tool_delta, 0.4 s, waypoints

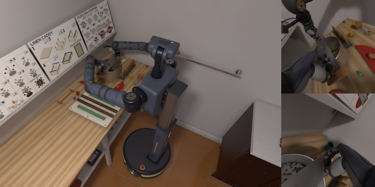R -193 1088 1460, 0 100 0, -8 0 100, 21, tips 14 27 124, 24 62 126, 6 64 125, -10 43 56, -22 42 51. L -290 1088 1222, 0 100 0, -42 0 -91, 20, tips 16 -30 124, 25 -66 125, 6 -64 125, -10 -43 56, -22 -42 51. Base. Camera 2090, 5 75 66, 100 -7 0

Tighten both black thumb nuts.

R501498499500499515484t503521494i498489497m500489496r500500500l501500500 L501501499500500515486t502471488i497516495m499514494r500501500l501500500 B500500500
